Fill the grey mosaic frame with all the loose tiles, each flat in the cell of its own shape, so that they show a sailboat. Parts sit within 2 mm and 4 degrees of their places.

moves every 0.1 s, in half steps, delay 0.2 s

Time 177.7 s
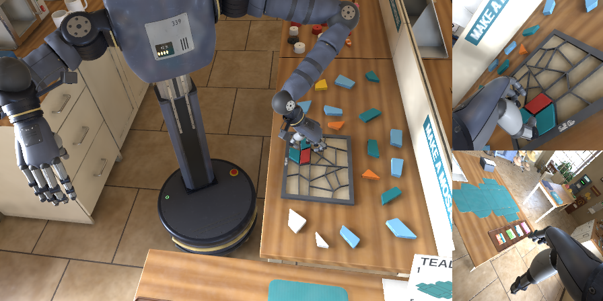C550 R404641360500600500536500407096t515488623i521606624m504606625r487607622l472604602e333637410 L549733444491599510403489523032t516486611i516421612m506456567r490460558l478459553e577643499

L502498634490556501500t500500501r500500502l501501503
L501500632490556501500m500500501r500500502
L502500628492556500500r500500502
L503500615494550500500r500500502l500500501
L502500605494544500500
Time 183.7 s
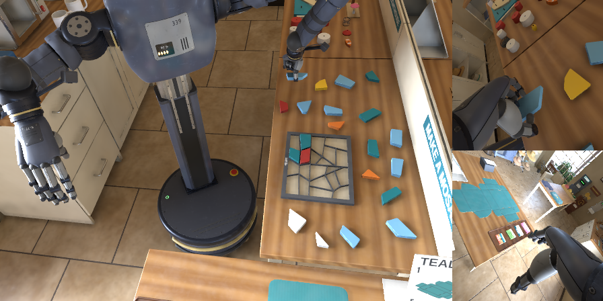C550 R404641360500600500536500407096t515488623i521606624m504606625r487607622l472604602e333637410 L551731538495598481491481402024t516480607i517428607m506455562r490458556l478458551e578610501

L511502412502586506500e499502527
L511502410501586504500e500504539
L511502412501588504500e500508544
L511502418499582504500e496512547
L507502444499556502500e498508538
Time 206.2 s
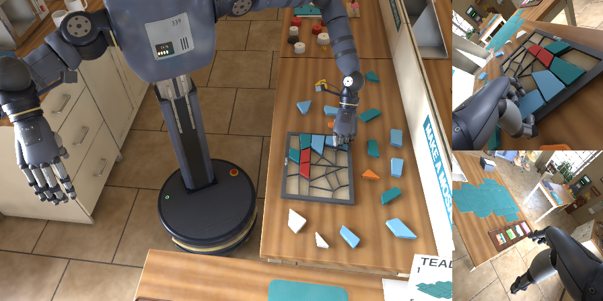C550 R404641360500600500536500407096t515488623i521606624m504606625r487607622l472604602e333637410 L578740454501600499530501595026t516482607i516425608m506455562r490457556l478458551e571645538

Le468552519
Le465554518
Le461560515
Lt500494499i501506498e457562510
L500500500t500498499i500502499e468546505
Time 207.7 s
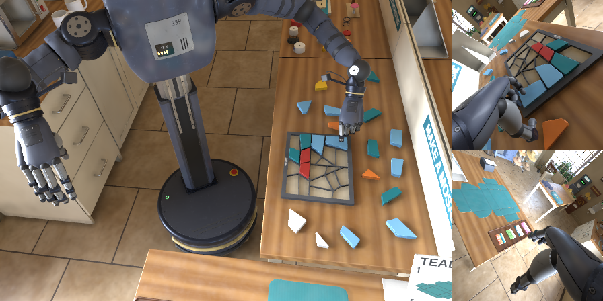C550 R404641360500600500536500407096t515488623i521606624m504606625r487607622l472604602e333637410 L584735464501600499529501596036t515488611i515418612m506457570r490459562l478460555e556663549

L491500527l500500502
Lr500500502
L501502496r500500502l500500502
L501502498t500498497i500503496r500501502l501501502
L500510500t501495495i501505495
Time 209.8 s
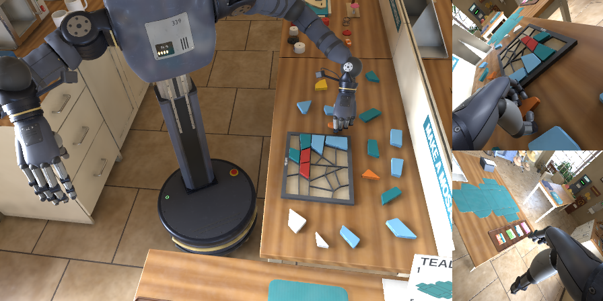C550 R404641360500600500536500407096t515488623i521606624m504606625r487607622l472604602e333637410 L582742475500600498527502596015t517476607i518434608m506457573r490460565l479461559e548666557

L500492500m500500497r500500497
L500484500500498500500m500500497r500500497l500500498
L494476493501490502500t499495498m500500497r500500497l500500498
L486468481501480504500
L476470465502464506500m500500497r500499497l500499498
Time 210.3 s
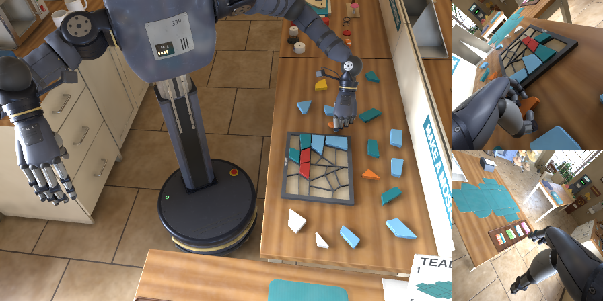C550 R404641360500600500536500407096t515488623i521606624m504606625r487607622l472604602e333637410 L582741475500600499526502597014t518474607i517434608m506457568r491460561l479461554e548665558

L465476447505448509500e484516502
L458486437505436511500t500494498i501507498m500499497e450572485
L456494431507430511500r499499499l500499499e432602465
L456498429509426510500e437602445
L456498429511426509500e442594425
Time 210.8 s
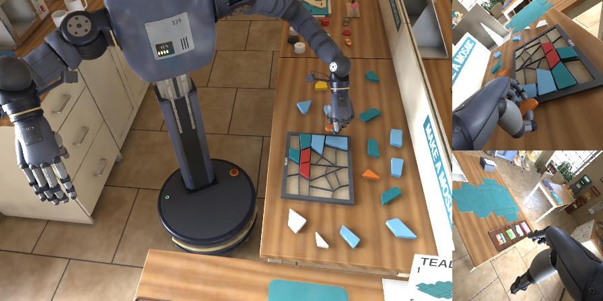C550 R404641360500600500536500407096t515488623i521606624m504606625r487607622l472604602e333637410 L574734464493600500487499599012t517473607i518436608m506456564r491459557l479460552e543670558

L456500429513426511500i501508496m500499500r500498499l500499500
L456504429515426510500
L463508440514438506500
L474510459509458504500
L486510479507478502500
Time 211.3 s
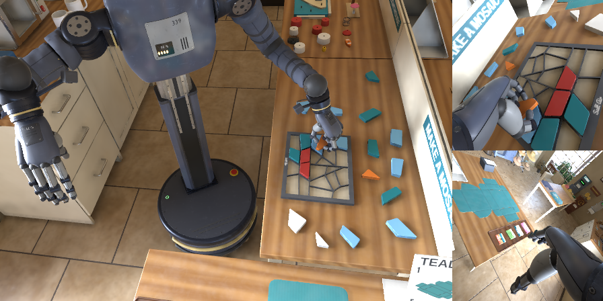C550 R404641360500600500536500407096t515488623i521606624m504606625r487607622l472604602e333637410 L561734445481598502427485566012t517473607i518436608m506455563r490457556l478458551e526695536

L494506493
hold
L501500502500500500500
hold
L500500500497498505500
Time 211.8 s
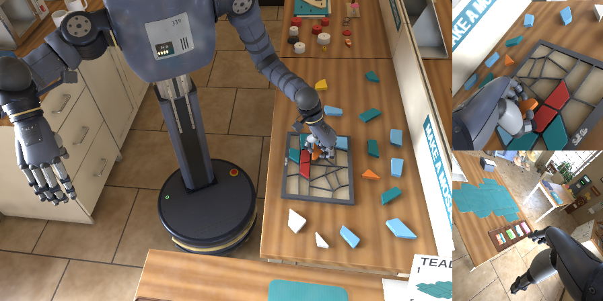C550 R404641360500600500536500407096t515488623i521606624m504606625r487607622l472604602e333637410 L557736439479598503415480549012t517473607i518436608m506455563r490457556l478458551e522700525

L501500502491496511500
L501502504488494516500
L501502504486494518500
L501506502490496515500
L500512500
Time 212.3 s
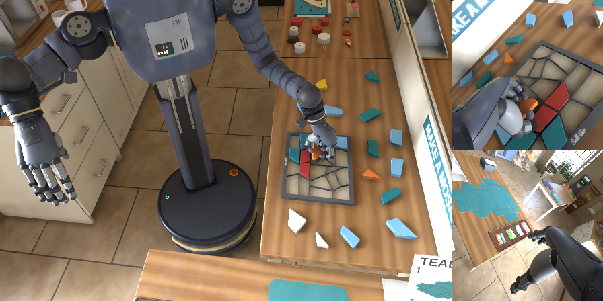C550 R404641360500600500536500407096t515488623i521606624m504606625r487607622l472604602e333637410 L557736439472596497415477548012t517473607i518436608m506455563r490457556l478458551e520700526

L500516500
L498518501
L501512502
L503510503
hold
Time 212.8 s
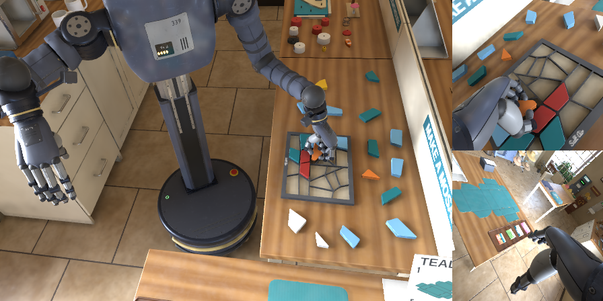C550 R403641360500600500536500407096t515488623i521606624m504606625r487607622l472604602e333637410 L556738439466594492416474548011t518472607i518438607m506455562r490457556l478458551e519701527

L503510503
L501510504
L501510504
hold
hold
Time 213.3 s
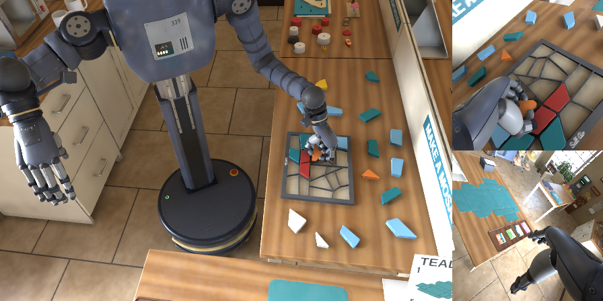C550 R403641360500600500536500407096t515488623i521606624m504606625r487607622l472604602e333637410 L557739438467594492416474548011t518472607i518438607m506455562r490457556l478458551e519701527

L501504504
L502498506
L500494506499498502500
L498490507499498502500
hold
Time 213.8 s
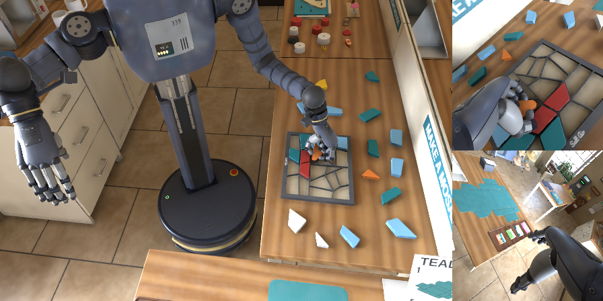C550 R404641360500600500536500407096t515488623i521606624m504606625r487607622l472604602e333637410 L557738439466594492416474547011t518472607i518438607m506455563r490457556l478458551e519701527

hold
hold
L500500500
L500498500500498500500
L499494496503490495500
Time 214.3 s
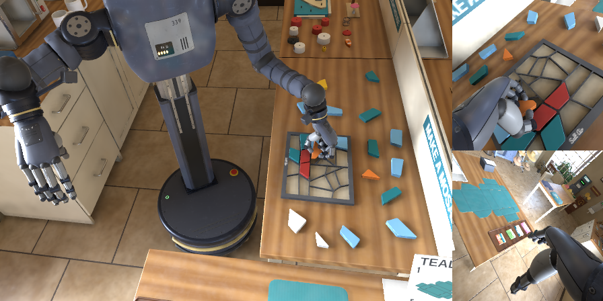C550 R404641360500600500536500407096t515488623i521606624m504606625r487607622l472604602e333637410 L556737440465593491416473547011t517472607i518438607m506455563r490457556l478458551e519701528

L498492492506482490500
L496500493504486493500
L498512499
L500518500
L501516502
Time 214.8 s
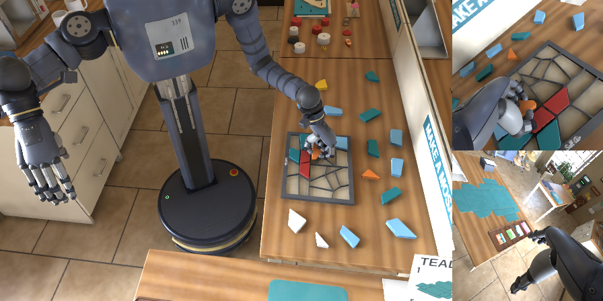C550 R403641360500600500536500407096t515488623i521606624m504606625r487607622l472604602e333637410 L556737438471595491411476538011t517472607i518438607m506455563r490457556l478458551e516702525

L502508499
L502506499500500500500
hold
hold
L501506502
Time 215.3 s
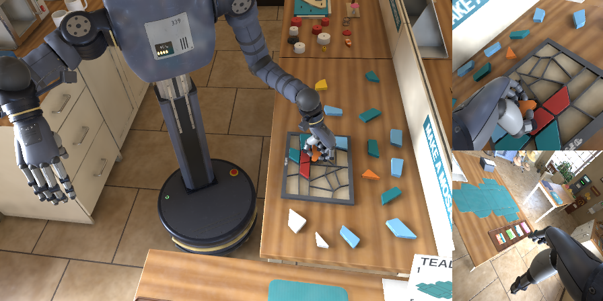C550 R403641360500600500536500407096t515488623i521606624m504606625r487607622l472604602e333637410 L556739438471595491411477538011t518472607i518438607m506455563r490457556l478458551e516702525

hold
hold
L502500499500500500500
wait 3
L500500500
hold
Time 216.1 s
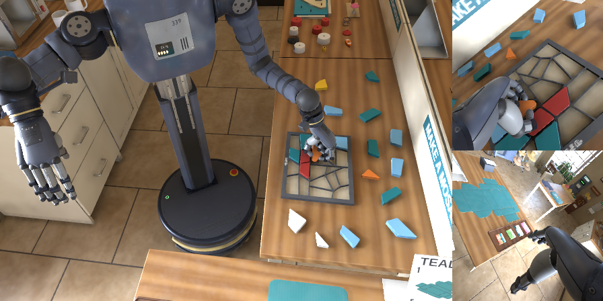C550 R404641360500600500536500407096t515488623i521606624m504606625r487607622l472604602e333637410 L556739438471595490410477538011t518472607i518438607m506455563r490457556l478458551e516702525

hold
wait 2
L501502502t499498499i500503499
L501504502t501500500i500501500
Lt500502500i500499500
L501504502t500503501i500497500
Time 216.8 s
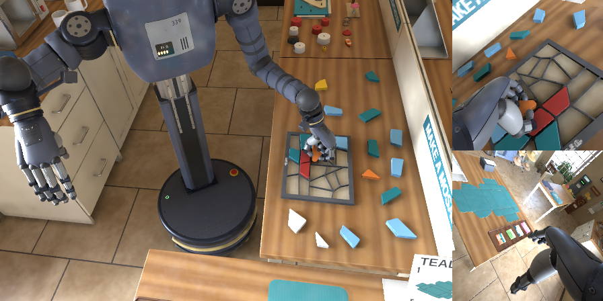C550 R404641360500600500536500407096t515488623i521606624m504606625r487607622l472604602e333637410 L556739438471595490410477538011t518472607i518438607m506455563r490457556l478458551e516702525

L501504502501500502500t499504500i500496500
Lt498508500i499491500m500500502r500501502l500501501
Lt498513504i498484505m500502507r500500504l500500503
Lt497518513i497479514m500501507r500501503l500501503
Lt498512513i498480514m500500506r500502506l501502506
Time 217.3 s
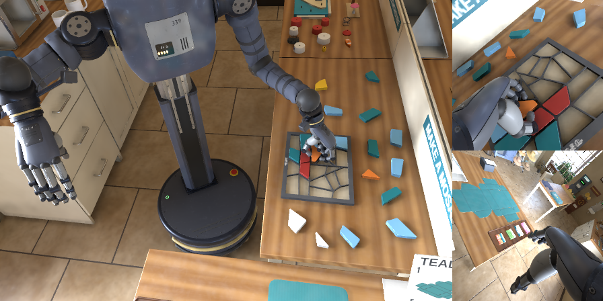C550 R404641360500600500536500407096t515488623i521606624m504606625r487607622l472604602e333637410 L556739438471595491411476538019t518478607i518433607m506455563r490457556l478458551e516702525

Lt500510509i499483509m500500505l500501503
Li499479505r500500503l500500503
Lt498501501i498478503r500500502l500500502
L499514502t497498499i498476501m500500501r500500502
L501502502i498474500
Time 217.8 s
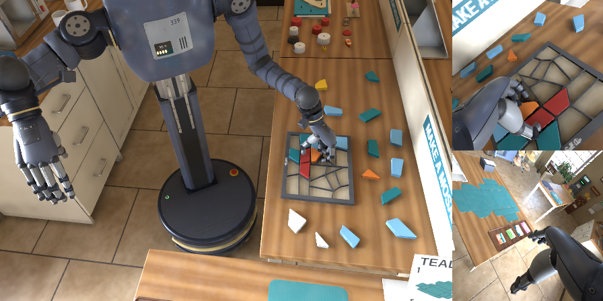C550 R403641361500600500536500407096t515488623i521606624m504606625r487607622l472604602e333637410 L556737438472595489410478538041t516496621i516424621m506456573r490459563l478460557e516702525

L504494501t500499499i498474498r500500501
L504490499i499480497l501501501
L503484510502500499500t501500500i498488497
L504478530501502498500i498494498
L503480563502504493500i498500499
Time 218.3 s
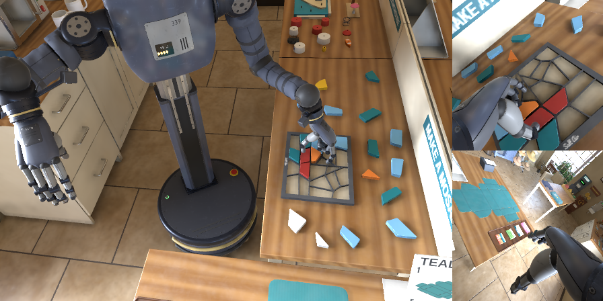C550 R404641360500600500536500407096t515488623i521606624m504606625r487607622l472604602e333637410 L556735438471595490411477539049t514494620i516403622m506456574r490459565l478461559e516702525

L498484600501506487500i500512501
L496490623502510483500t502500500i501514501
L496496630503512482500t504501500
L496500628503510482500t501500500i501505500
L496500628503510482500t503501500i500502500
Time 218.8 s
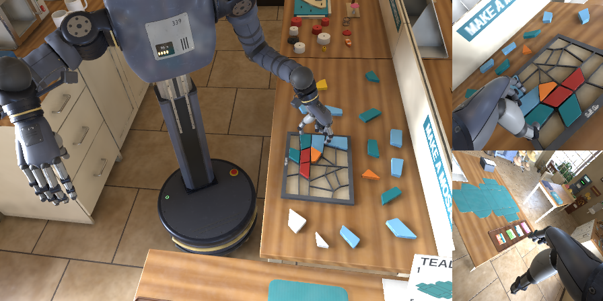C550 R404641360500600500536500407096t515488623i521606624m504606625r487607622l472604602e333637410 L556730459480598493411485543047t515494620i514407621m506456574r490459566l479461560e512695545

L496502628503512482500t498500500e434396607
L496506628503510482500e434388591
L497512611504508484500t496499500
L498516575504506491500t499500500
L498514538501504496500
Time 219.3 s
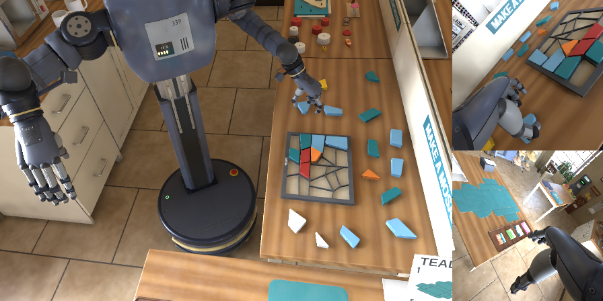C550 R404641360500600500536500407096t515488623i521606624m504606625r487607622l472604602e333637410 L556730491495600497414497551045t517494620i515412621m506456574r490459566l479461560e494669576

L501508512
hold
L500500500
hold
L498510501t500496494i500505492
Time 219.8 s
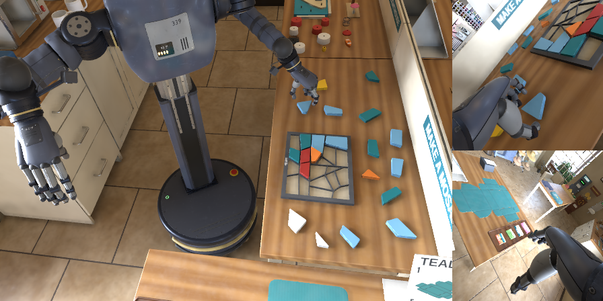C550 R404641360500600500536500407096t515488623i521606624m504606625r487607622l472604602e333637410 L556733505501600499416501555045t515494620i515413621m506456574r490459566l479461560e489661581

L499530498502498499500t500494492
L499540498t499495492i500504493
L500536500t500496493i501504493
L500524500t501495494i501504494
L500512500i501504496
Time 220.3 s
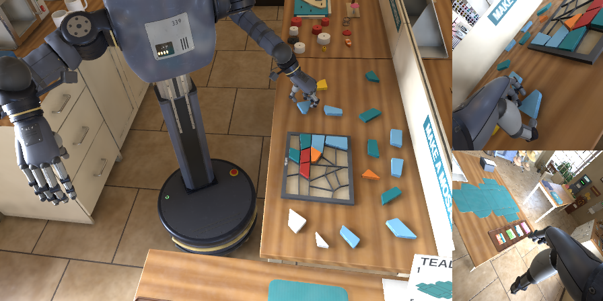C550 R404641360500600500536500407096t515488623i521606624m504606625r487607622l472604602e333637410 L556739505501600499416501554036t515488612i515418613m506456574r490459566l479461560e488664578

Lt501496498i501504499
Lt500499500i500501500
Lt500497500i500503499m500500499r500500499l500499499
Lt500494499i501505498m500500497r500500497l500500497
Li501506498l501500497
Lt500493498i501506498m500500497r500500497l501500497
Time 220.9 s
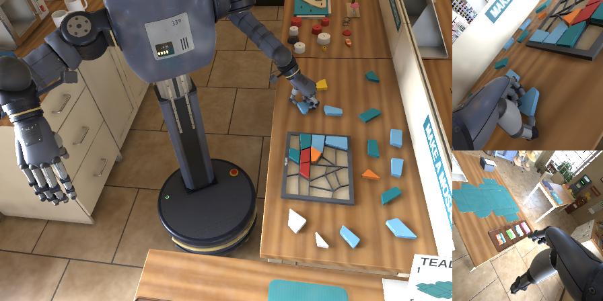C550 R404641360500600500536500407096t515488623i521606624m504606625r487607622l472604602e333637410 L556742505501600500416501554030t516484608i516422608m506456574r490459566l479461560e487666577

Lm500500497r500500497l501499497
Lt501493498i501507499m500500497
Lm500500497r500500497l500500498
L500494500m500500497l500500498
L500488500i501508498m500500497r500499497l500500498
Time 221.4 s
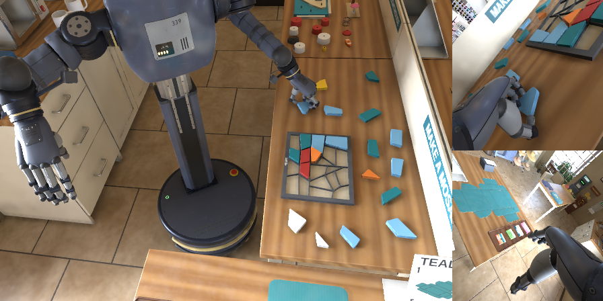C550 R404641360500600500536500407096t515488623i521606624m504606625r487607622l472604602e333637410 L556742505501600500416501554028t516483607i516423608m506456568r490460560l479460555e487666577

L500478492500504500500
L501470475500512500500t500494499m500500497l500499499
L501468444501526502500m500499498r499499498l500499499e554504502
L502474408502544501500e592522487
L505484382502554501500
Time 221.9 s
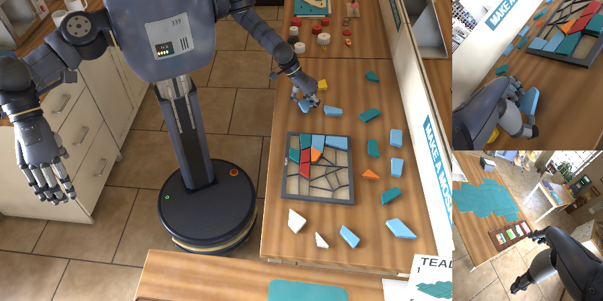C550 R403641360500600500536500407096t515488623i521606624m504606625r487607622l472604602e333637410 L556737503501600499418501557028t517482607i516423608m506456565r491459557l479460552e490664579

L505494376501556502500m500500499r500499499l500499499
L505498376501556504500
L504500377501556504500
L502498377501556504500
L502498377499556504500
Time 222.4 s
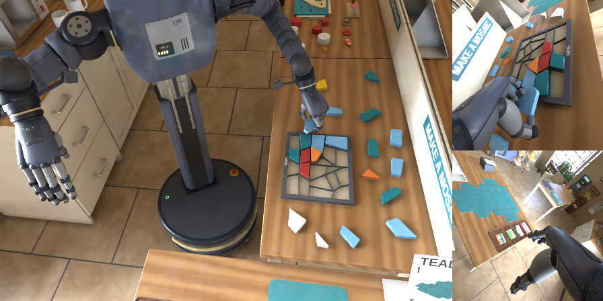C550 R404641360500600500536500407096t515488623i521606624m504606625r487607622l472604602e333637410 L557733469499600502460498591029t516483607i516423608m506455563r490457556l478458551e526670569

L507500380499554502500e603494385
L510500385499552502500e550532387
L506498386499550504500e515560382
L499502384499552504500e508554369
L500504392497550505500e506536370
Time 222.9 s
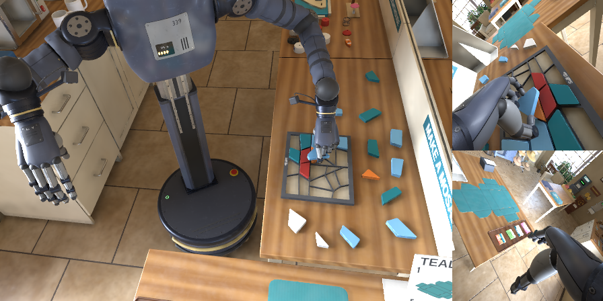C550 R404641360500600500536500407096t515488623i521606624m504606625r487607622l472604602e333637410 L558734436498600504511496599029t516483607i516423608m506455562r490457556l478458551e556671540

L501506419497536503500
L499510452499520502500
L499506482498510501500
hold
hold
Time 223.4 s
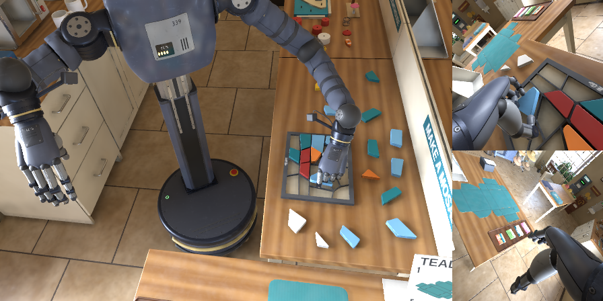C550 R404641360500600500536500407096t515488623i521606624m504606625r487607622l472604602e333637410 L558736414496600505543497590029t516483607i516423608m506455562r490457556l478458551e557680511

hold
L504508499492498502500
L503516497487496506500
L500516500491496505500
L501510502
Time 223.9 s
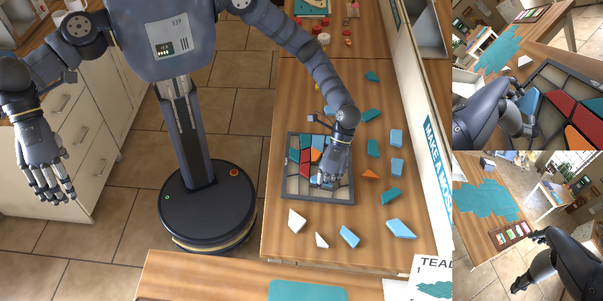C550 R404641360500600500536500407096t515488623i521606624m504606625r487607622l472604602e333637410 L559737414495600500543502590029t516483607i516423608m506455562r490457556l478458551e557681511

L501506504
L501504504
L500504500507500494500
L499506498514500492500
L499506498511500495500
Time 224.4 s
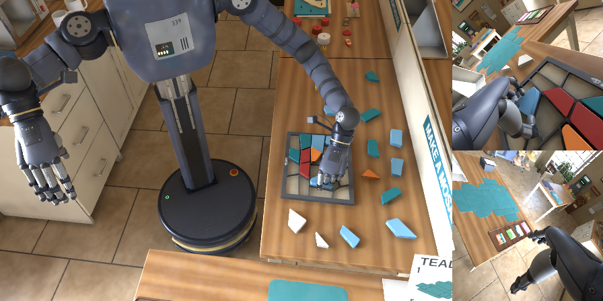C550 R404641360500600500536500407096t515488623i521606624m504606625r487607622l472604602e333637410 L559739414495600498542504591029t516483607i516423608m506455562r490457556l478458551e555682512

hold
hold
L502496501t500495499i501506499
L501490502t500498500i500502500
L500488500t500501500i500499500
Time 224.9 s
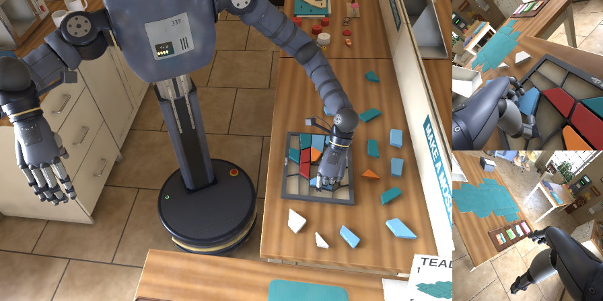C550 R403641360500600500536500407096t515488623i521606624m504606625r487607622l472604602e333637410 L559740414498600504542497591029t516483607i516423607m506455562r490457556l478458551e556682510

L500488500t500502500i500498501
L500484500t499504502i499497503
L500480500t499504503i499497505
L500476500t499505506i499497506m500501505r500500503l500502504
L500476500m500501506r500501503l500501503
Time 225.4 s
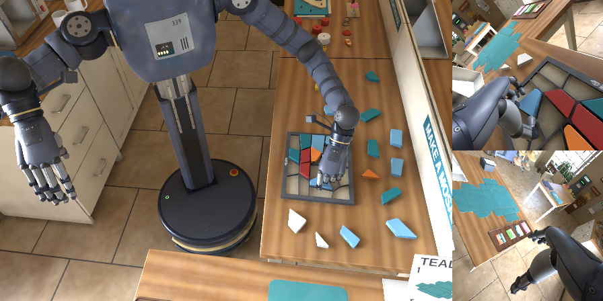C550 R404641360500600500536500407096t515488623i521606624m504606625r487607622l472604602e333637410 L559736415498600504542497591034t516486608i516420610m506455562r490457556l478458551e557681510

L500484500m500499507r500502507l501502506
Lt500500501m500500506r500501504l501501503
Lm500500505l500500502
Lm500501504r500500502l500500502
Lt500497496i500504494r500501504l500500503
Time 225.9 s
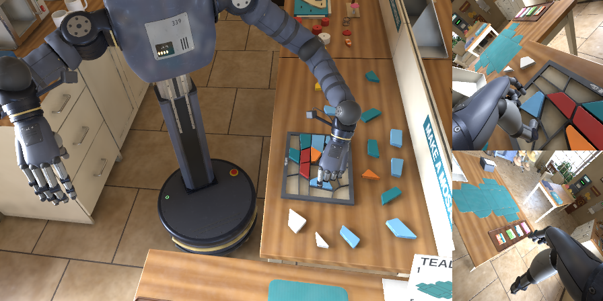C550 R404641360500600500536500407096t515488623i521606624m504606625r487607622l472604602e333637410 L559732415498600504542497591038t515490614i515417615m506456571r490459562l479461556e558679511

L502500506t502488493i502511493
L501500512t502488493i502511494
L501500525t501490496i501509498
L501500535498498499500t501492499i501511500
L502500539t501493500i501512500
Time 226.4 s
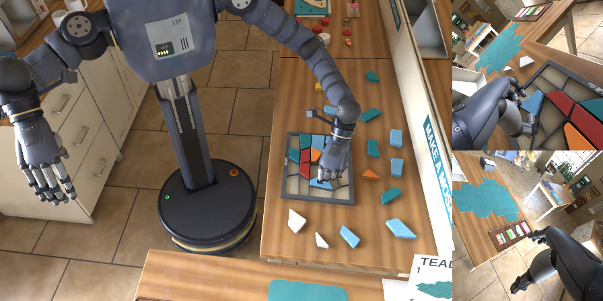C550 R404641360500600500536500407096t515488623i521606624m504606625r487607622l472604602e333637410 L559732416498600504542497591021t517479607i517428608m506457574r490460566l478461559e558679512

L503500541500498500500t501494500i501508500
L500500539500496500500t501494500i501506500
L502500539t500494500
L502500539500498500500t499500500i500502499
L502500539500498500500t500501499i501504498m500500499r500500499l501500499
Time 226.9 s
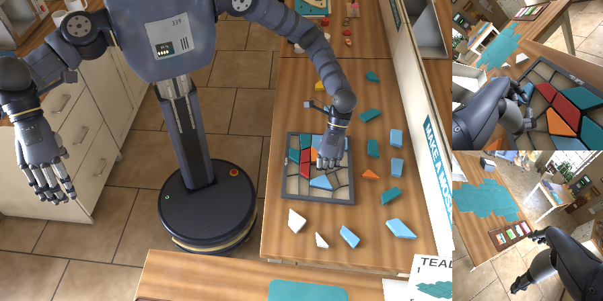C550 R404641360500600500536500407096t515488623i521606624m504606625r487607622l472604602e333637410 L559732427499600502540498592004t518468607i518441608m506457574r490460566l478461559e559675523

L502500539498496499500t500498500i500500499m499500500r500500501l501500500
L500500539
L502500539500498500500t500500499i499500500m500500501r500500501
L502502539500498500500t500499498i500503499m500500499r500500498l500500499
L502502539500498500500t500500499i500500501m501500500r500500499l500501500
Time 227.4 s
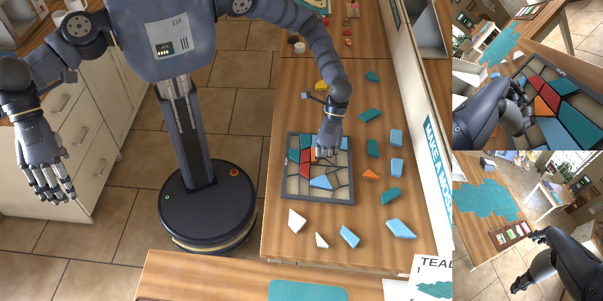C550 R404641360500600500536500407096t515488623i521606624m504606625r487607622l472604602e333637410 L560732438500600501537499593001t518465607i519443607m506457574r490460566l479461559e560670534

L502500539500496500500t500497499i500501499m500500499r500500499l500500499
L502502539t501494498i501504498m500500497r500500497l500500498
L502508539500498500500t500499501i500499500m500500501r500500501l500500501
L502512529
L500516516r500500502
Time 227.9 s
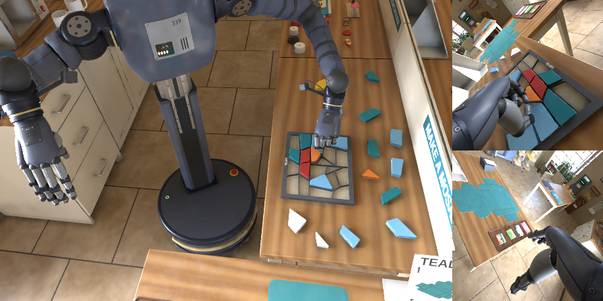C550 R404641360500600500536500407096t515488623i521606624m504606625r487607622l472604602e333637410 L561733449500600501535499594000t518462604i519446606m506457572r490460564l479461558e559664544

L499518504
L497520497499500498500i500499501
L498514492
L495508491
L496504493
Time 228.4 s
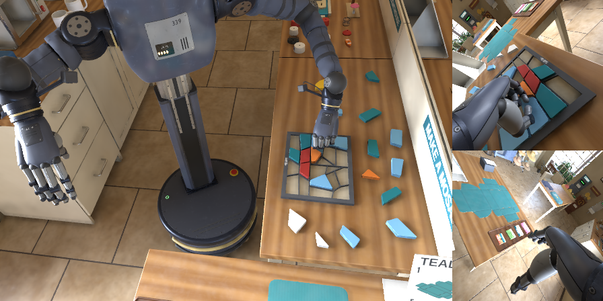C550 R404641360500600500536500407096t515488623i521606624m504606625r487607622l472604602e333637410 L561737451500600500534500594000t518464606i519442608m507457574r490460566l479461560e557664547

L498502492
L498500492
L495498491
L495498491
L498500492
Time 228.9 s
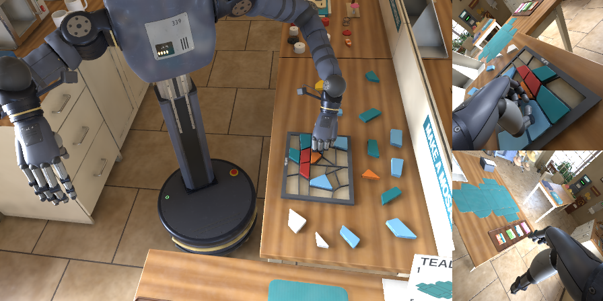C550 R404641360500600500536500407096t515488623i521606624m504606625r487607622l472604602e333637410 L560738449500600500534499594000t518464606i519442608m507457574r490460566l479461560e557666545

L498500492
L497500490
L495500491
L496498493
L496492493
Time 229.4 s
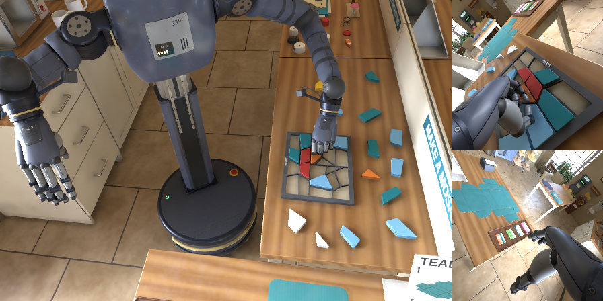C550 R404641360500600500536500407096t515488623i521606624m504606625r487607622l472604602e333637410 L559738446501600500534500594000t518464606i519442608m507457574r490460566l479461560e557668543

L498484494
L499476496
L500474500
L500482500
hold
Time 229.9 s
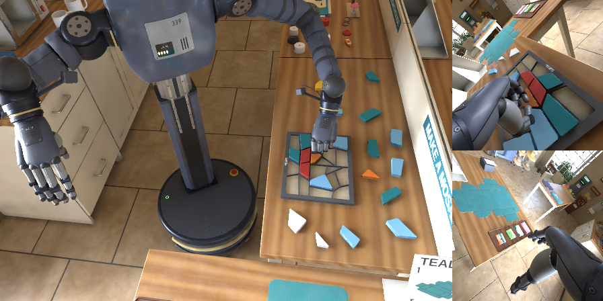C550 R404641360500600500536500407096t515488623i521606624m504606625r487607622l472604602e333637410 L558734445501600500534500594000t518464606i519442608m507457574r490460566l479461560e558667542

hold
hold
L514500492501496502500t500508502i499492500
L532500481498494501500t499516500i498484499
L560500461498490501500t497517501i497482499
L585500446498486501500t498512501i498487500
